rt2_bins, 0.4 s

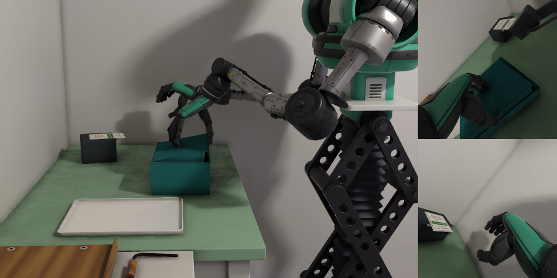R 527 -346 167, 57 -42 -70, 57 -41 71, 50, tips 15 14 124, 21 80 126, 4 79 125, -12 80 122, -27 82 109. L 440 -40 120, -7 0 -100, -98 17 7, 78, tips 15 -4 125, 21 -94 125, 3 -99 125, -13 -89 122, -27 -89 109. Base. Camera 477 1439 460, -5 -97 -22, -100 5 0

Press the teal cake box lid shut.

0 128 128 128 128 128 128 122 128 128 128 128 128 128 128 128 128 128 128 128 128 128 128 128 128 125 129 131 128 68 128 138 127 128 125 127 129 129 128 128 126 128 128 127 127 128 128 128
